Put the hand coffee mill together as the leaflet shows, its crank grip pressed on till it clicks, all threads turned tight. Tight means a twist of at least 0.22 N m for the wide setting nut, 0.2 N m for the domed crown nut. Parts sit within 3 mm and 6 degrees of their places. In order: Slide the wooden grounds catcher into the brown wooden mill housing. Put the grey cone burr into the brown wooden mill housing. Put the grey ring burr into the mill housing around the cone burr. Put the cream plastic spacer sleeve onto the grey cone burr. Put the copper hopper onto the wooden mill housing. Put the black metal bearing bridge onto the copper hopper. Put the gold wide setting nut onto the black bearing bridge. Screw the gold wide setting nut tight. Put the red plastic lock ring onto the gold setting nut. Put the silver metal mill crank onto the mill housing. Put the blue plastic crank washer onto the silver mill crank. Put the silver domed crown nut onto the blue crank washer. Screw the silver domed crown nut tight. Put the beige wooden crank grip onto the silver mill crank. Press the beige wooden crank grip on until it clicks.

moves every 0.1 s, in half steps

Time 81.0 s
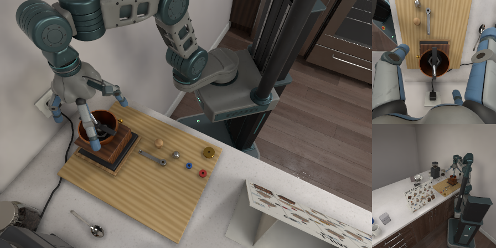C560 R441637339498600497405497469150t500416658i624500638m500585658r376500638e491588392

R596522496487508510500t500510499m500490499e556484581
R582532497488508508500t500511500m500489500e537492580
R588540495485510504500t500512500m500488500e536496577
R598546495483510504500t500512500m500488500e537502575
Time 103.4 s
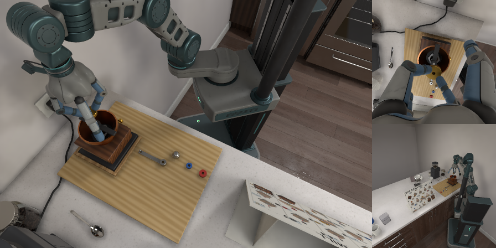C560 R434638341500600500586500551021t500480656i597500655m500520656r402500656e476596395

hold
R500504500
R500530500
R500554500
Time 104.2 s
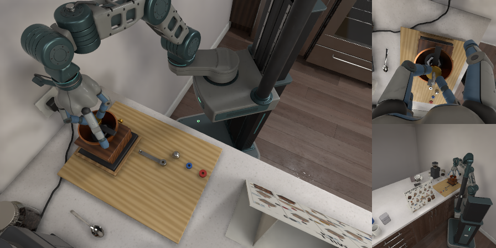C560 R434649341500600500586500551021t500480655i597500655m500520656r402500656e476596398

hold
Rt500504499m500491496
hold
R500500500
R498504499t500502499m500494497
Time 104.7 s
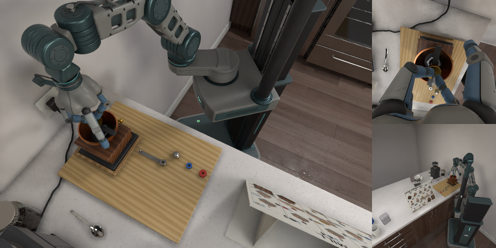C560 R434649341500600500586500551004t500488653i597500655m500511652r402500656e476596398

R498506499m500493497
R498508499
R500500500
hold
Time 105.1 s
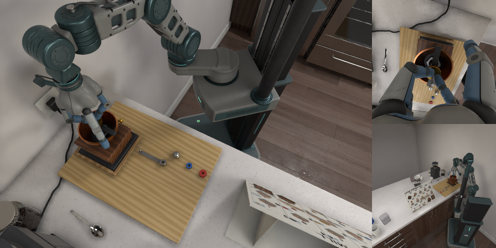C560 R434649341500600500586500551003t500488652i597500655m500510652r402500656e476596399

R499498497t500503499
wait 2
Rt500503499m500493496
Rt500502500m500495498
Rt500501500m500499500
Rt500498500m500501500
Rt500496500m500503500
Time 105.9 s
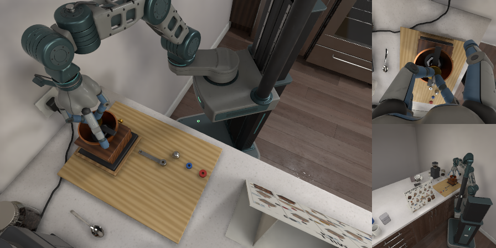C560 R434649341500600500586500551006t500488653i597500655m500512653r402500656e476596398

Rt500492500i503500498m500507500r497500498
Rt500484503i515500492m500519503r486500492
Rt500484503i518500489m500518503r483500490
Rt500488503i515500491m500513503r483500489
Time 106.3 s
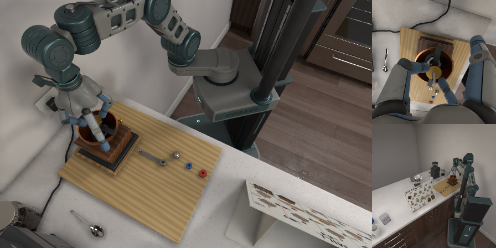C560 R434649341500600500586500551035t500473656i609500650m500527655r392500650e476596398

Rt500494502i512500491m500506502r487500490
Rt500497501i509500493m500503501r490500492
R500502500i507500494
R500512500t500499500i505500496r496500497
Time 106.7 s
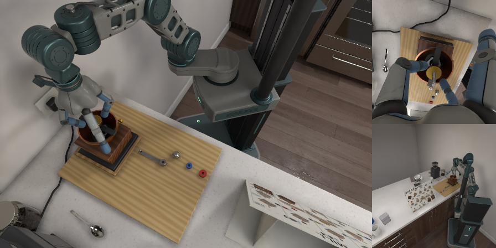C560 R434650341500600500586500551047t500467657i622500640m500533657r377500639e476596398

R503518499t500499500
R503512499
hold
hold
Rt500502500m500499500
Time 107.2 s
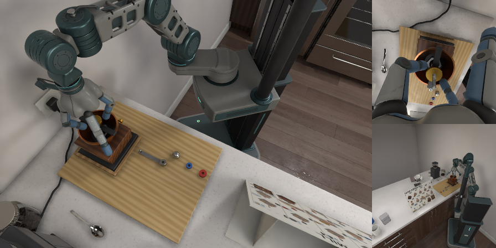C560 R434652340500600500586500551048t500466657i624500638m500533657r376500638e476596399

R500500500500504500500t500512500m500489500
R500500500500514500500
R500500500500528500500t500511500m500489500
R500500500500560500500t500503498i499500501m500494497e503496499
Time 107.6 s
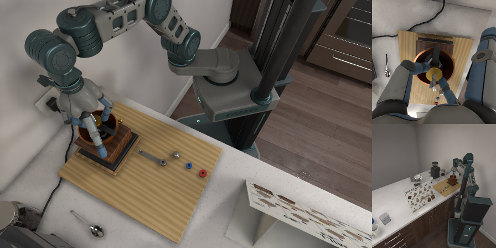C560 R434651340500600500593500536034t500474659i624500638m500528659r376500638e477596398

R500502500500590500500t500511493i496500503m500482490r504500503
R500502500500604500500t500518489i493500506m500472483r507500506
R500502500500606500500i493500506m500471483
R500500500500606500500t500518491i493500505m500471484r507500505e505500493
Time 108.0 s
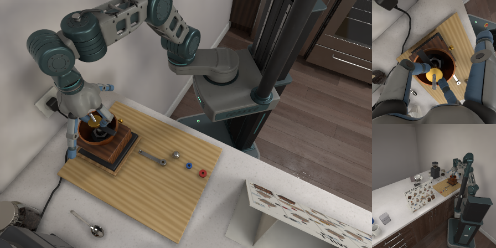C560 R434652341500600500593500462032t500475656i618500644m500526657r382500643e477596397

R500500500500606500500i493500505r507500505
R500500500500606500500i493500505r507500505e503498499
R501498498500606500500i493500505r507500505
R500498500500606500500i493500505r507500505e503496499
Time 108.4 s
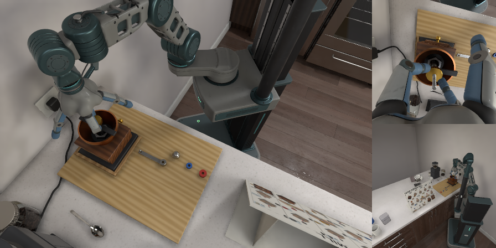C560 R434652341500600500539500408032t500475656i609500650m500526657r390500649e478596396

R499500497500606500500i493500504r507500504
R498498499500606500500i494500503r507500504
R498500499500606500500
R498500499500606500500i495500502r506500503
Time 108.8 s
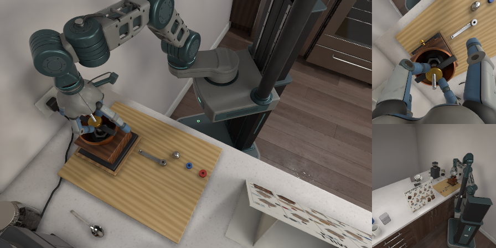C560 R434652341500600500462500407032t500475656i602500653m500526657r398500654e479596394

R498500499500606500500i495500503
R498500499500606500500
R498500499502606501500
R498500499502606501500
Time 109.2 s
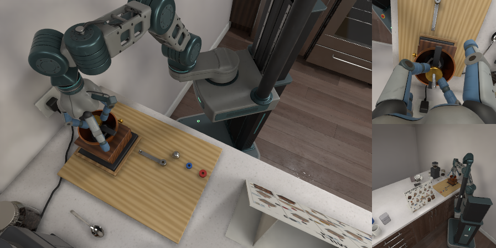C560 R434652340501600500408501461032t500475656i598500656m500526657r401500655e480596388

R498500499502606501500
R498500499499606502500
R498500499499608502500i501500499r501500501
R498500499502606501500
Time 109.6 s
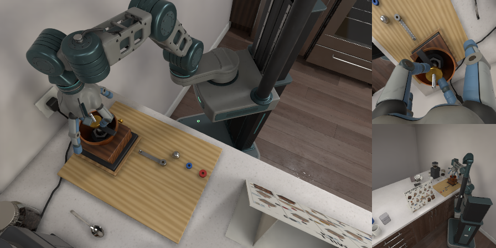C560 R434652340500600499407501538032t500475656i598500656m500526657r402500656e481596383

R498500499503606499500
R498500499500606500500i499500500e503498488
R497500501500606500500e497500501
R499498502500606500500r499500499e498500504
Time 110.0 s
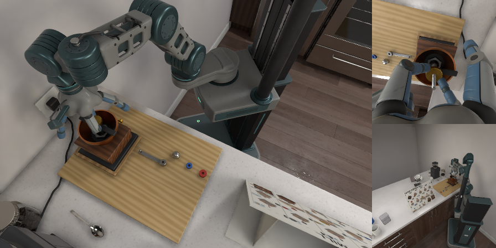C560 R434652340501600500461500592032t500475656i597500656m500526657r402500656e482596379

R498500499502608501500e498500504
R500500500500608500500e498500504
R500498500500600500500r501500500e498502504
R500498500500562500500
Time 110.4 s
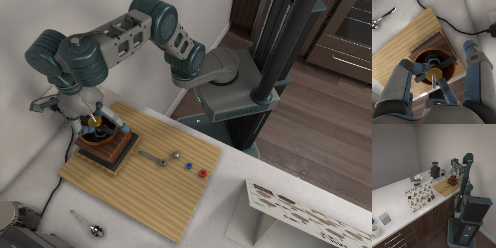C560 R434652340501600500533500594032t500475656i597500656m500526657r402500656e481596380

R500498500500522500500
hold
hold
R500500500499496502500t500514494m500478489
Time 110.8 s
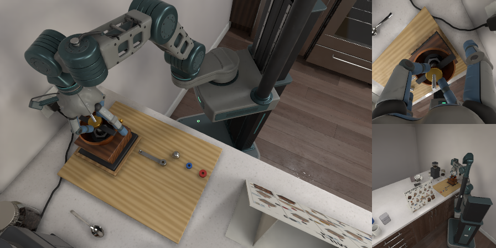C560 R434652340500600500536500593032t500475656i597500656m500526657r403500656e481596380

R500500500499490502500t500505498m500492497
R500498500500470500500t500499500m500501500
R500500500500450500500t500497500m500503500
R499500502500422500500t500495500m500504500
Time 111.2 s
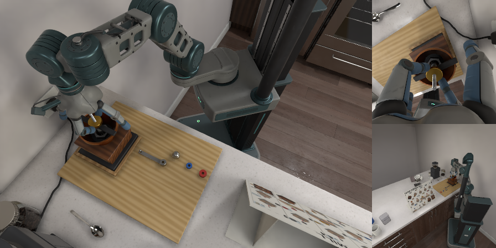C560 R434652340500600500510500600037t500473656i597500656m500529657r403500656e481596381

R499500502500400500500t500493500i513500493m500506500r487500493
R500498500500390500500i515500492r485500492
R500498500500388500500t500497501i518500489m500503500r481500488
R499498502498388499500i516500489r484500489
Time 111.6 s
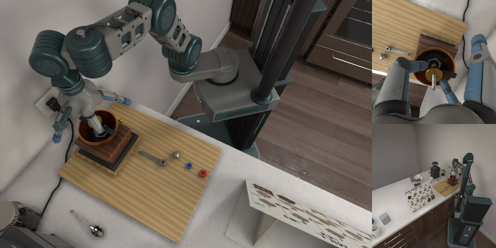C560 R434652340500600501434499575048t500466657i614500647m500534657r386500646e480596387

R499498502498388499500i512500491r488500491
R499498502498390499500i508500494r493500494
R501498498500390500500
R498498499500390500500i502500498r498500498
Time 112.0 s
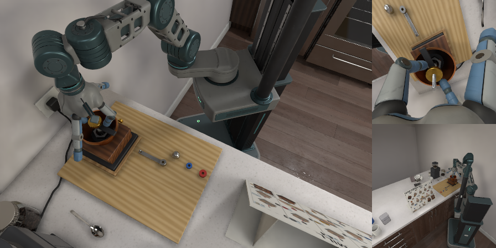C560 R434652340500600500400500503049t500466658i623500639m500534657r377500639e479596393

R498496499498390499500
R497496501499388497500
R499496502500388500500
R499498497500390500500e485510520
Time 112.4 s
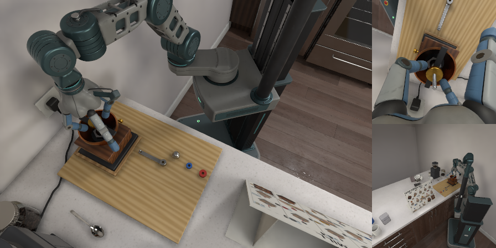C560 R434652340500600500430500428049t500466658i624500638m500534657r376500638e478595397

R501498498500390500500
R497496503500390500500
R497500501500390500500
R502504496500388500500
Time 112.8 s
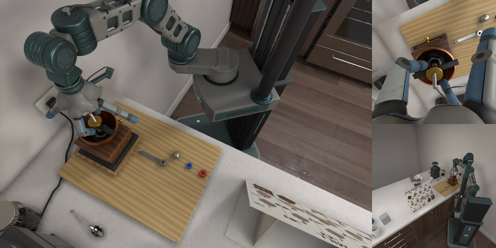C560 R434652340500600500505500400049t500466658i624500638m500534657r376500638e474597399

R501502498500388500500
R499500502500390500500
R501500503500390500500
R500500500501388498500
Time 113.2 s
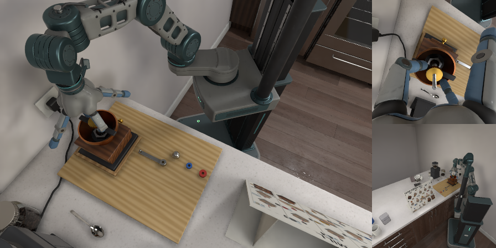C560 R434652340499600500570500429049t500466658i624500638m500534657r376500638e473597399

R500500500501388498500
R501502498500390500500
R499500502500390500500
R498500504500390500500
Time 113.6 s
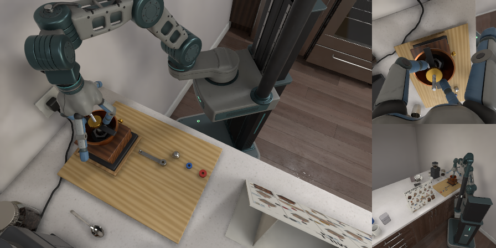C560 R434652341500600500599500513049t500466658i624500638m500534657r376500638e472596396

R501500498500396500500
R501500498500434500500
hold
hold
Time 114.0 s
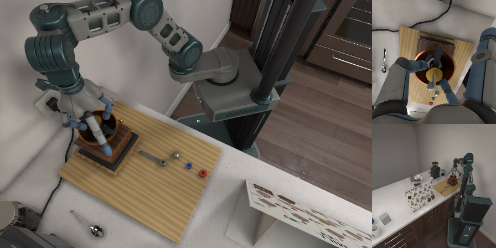C560 R434652340500600499586500551049t500466658i624500638m500534657r376500638e471596394

hold
Rt500512500m500489500
R500500500500504500500
R499500502500514500500t500511500m500489500
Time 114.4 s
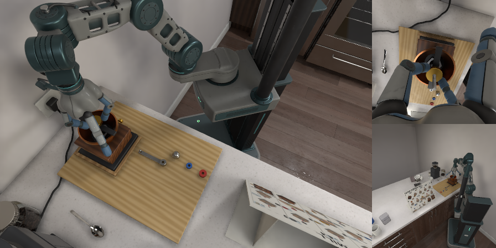C560 R434652340500600500587500549034t500475658i624500638m500528658r376500638e471596394

R499500502500528500500t500503498m500496498
R500500500500560500500t500511494i498500502m500484492r503500502
R499500502500590500500t500518490i494500505m500474486r506500505
R500500500500604500500t500520490i493500506m500470484r507500506
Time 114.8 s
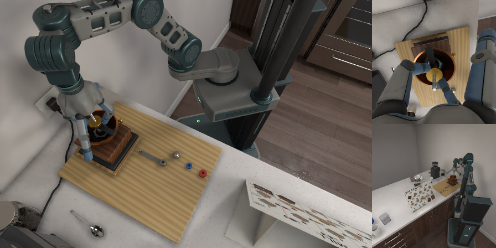C560 R434652340500600500600500501032t500476657i620500641m500527657r380500641e471596395

R500498500500606500500i493500506m500470484r507500505
R502498501500606500500i493500505r507500505
R500498500500606500500i493500505r507500505
R500498500500606500500i493500505r507500505
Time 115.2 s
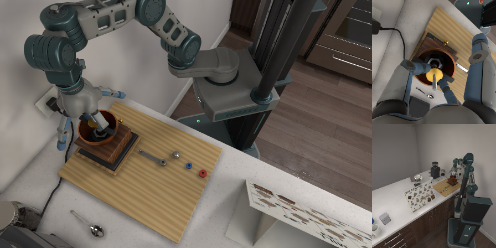C560 R434652341500600500571500430032t500476657i612500648m500526657r388500648e473596398

R500498500500606500500i493500505r507500505
R500498500499606502500i493500505r507500504
R500498500501606503500i496500502r507500504
R500498500500604500500i500500499r507500504
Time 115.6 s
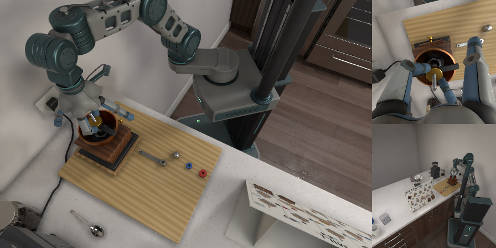C560 R434652341500600500501500400031t500476657i606500652m500526657r396500653e474597399

R499498497498602499500i503500498r507500503
R499498497500604500500e525484487
R498498499500604500500
R501498498500606500500e508506486
